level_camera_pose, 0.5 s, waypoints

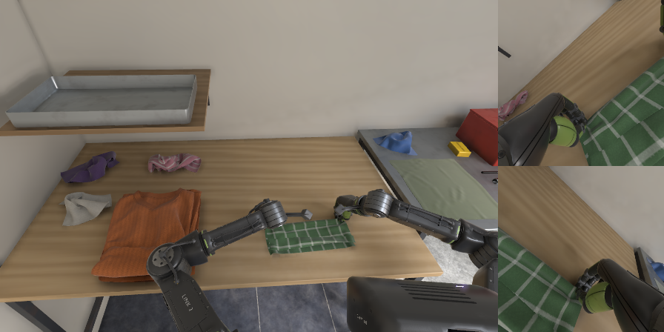R 341 762 609, 0 100 0, -18 0 98, 0, tips 17 48 120, 21 59 125, 4 55 124, -13 53 122, -28 55 109. L 86 762 576, 0 100 1, 3 1 -100, 0, tips 16 -50 119, 21 -56 125, 4 -57 125, -12 -53 122, -28 -55 110. Base. Camera 777, 1 65 76, 100 -1 0
R585691402500600500482500598000t500500500i500500500m500500500r500500500l500500500 L521691394500600501503501400000t500500500i500500500m500500500r500500500l500500500 B500500500

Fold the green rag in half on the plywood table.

R585686402500600502481498598000t502519490i499482493m500495498r500499500l500499500 L521687394500600502501502400000t502484492i498517493m501508497r500502500l500502500
